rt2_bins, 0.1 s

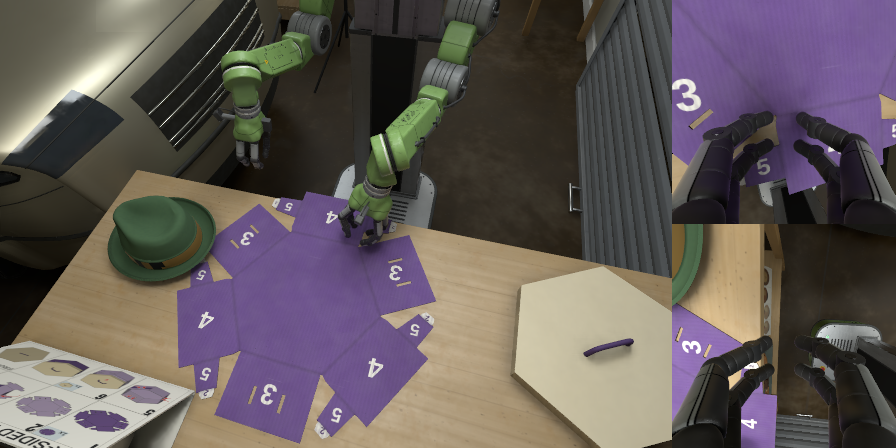R 409 -271 90, 7 -8 -99, -99 -7 -7, 24, tips 18 -20 147, 18 20 147, -18 20 147, -18 -20 147. L 542 44 43, 18 -21 -96, -20 -96 18, 24, tips 18 20 146, 18 -20 147, -18 -20 147, -18 20 147. Base. Camera 1042 181 868, -52 -20 -83, -27 96 -6

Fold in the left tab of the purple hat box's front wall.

0 133 133 127 128 127 143 206 128 128 128 128 128 128 128 128 128 128 128 128 128 128 128 128 128 128 206 128 128 128 128 128 128 128 128 128 128 128 128 128 128 128
